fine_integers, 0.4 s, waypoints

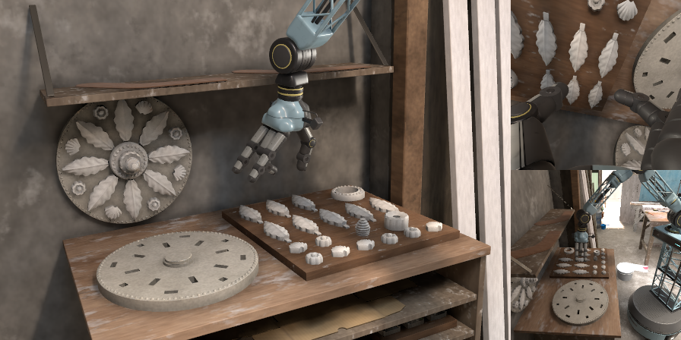R 800 -182 189, 15 -4 -99, 24 97 -1, 70, tips 0 -56 176, 30 124 157, 0 38 167, -30 124 157. Base. Camera 36 867 541, 61 -75 -27, -78 -62 -5
79977,-18241,18850,3597,29678,-354,7027,0,-5553,17631,3034,12419,15742,0,3804,16687,-3034,12420,15741,0,0,0

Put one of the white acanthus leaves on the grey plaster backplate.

85660,-19401,12619,4479,28917,-354,5241,0,-3924,16173,3034,12478,15742,0,3504,16087,-3034,12479,15742,9,0,0
